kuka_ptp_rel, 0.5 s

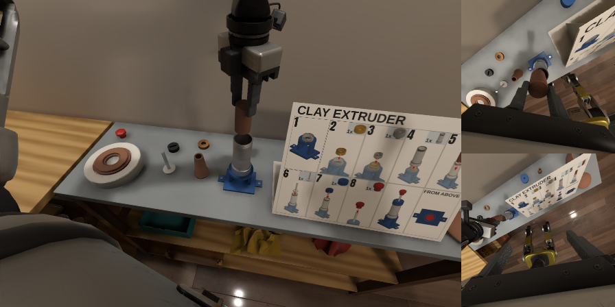R joints 156 9 -129 64 -24 105 -140, 395 -83 538, 0 0 -100, 0 -100 0, 110. L joints 123 36 -113 103 115 -83 30, 424 144 281, 0 1 -100, -50 -87 -1, 37. Torso joints 453. Base. Head 24 49. Camera 111 32 503, 60 27 -75, 41 -91 0

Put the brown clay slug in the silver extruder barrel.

R: PTP_REL {A1 0.05, A2 0.05, A3 0.00, A4 0.09, A5 0.00, A6 -0.02, A7 0.02}
L: PTP_REL {A1 -0.41, A2 -0.25, A3 0.03, A4 1.32, A5 -0.46, A6 0.85, A7 1.47}
L: GRIP(34.4)
